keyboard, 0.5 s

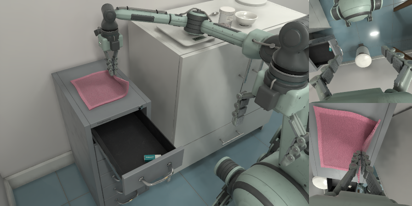R -160 601 943, -2 100 1, 85 1 53, 2. L 232 413 383, 0 100 0, 54 0 -84, 116. Camera 1283, 1 63 77, 100 -2 0

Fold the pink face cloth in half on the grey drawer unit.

R> d4 s1 k4 j6 x2
